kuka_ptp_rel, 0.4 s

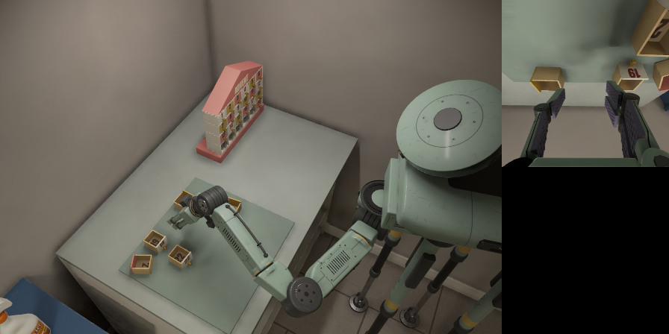R joints -66 90 72 101 -81 -72 -21, 846 100 102, 59 -17 -79, 26 96 -1, 64. Torso joints 559. Base. Camera 406 774 1255, 18 -62 -76, -97 -26 -1

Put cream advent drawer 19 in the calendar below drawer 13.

PTP_REL {A1 -1.21, A2 -1.17, A3 -0.83, A4 -10.49, A5 -3.20, A6 0.53, A7 13.07}
GRIP(64.6)
SET_torso({t1 -1.9})
